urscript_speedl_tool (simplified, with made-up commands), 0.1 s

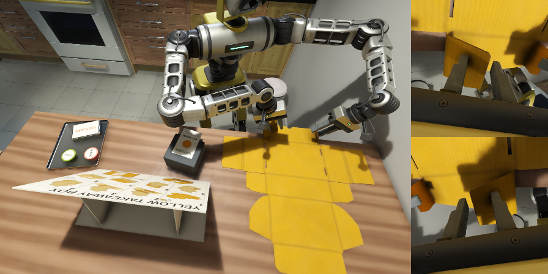R 285 601 428, 49 87 -6, -86 49 10, 34. L 452 601 408, -49 87 7, -86 -49 10, 34. Base. Camera 660, 1 85 53, 100 -1 0

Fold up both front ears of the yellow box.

right: speedl(in_tool([-0.004, -0.019, 0.097, 0.00, 0.00, 0.00]), a=5)
right: rq_move(176)
left: speedl(in_tool([0.001, 0.018, 0.101, 0.00, 0.00, 0.00]), a=5)
left: rq_move(177)
set_base([0.000, 0.000, 0.00])
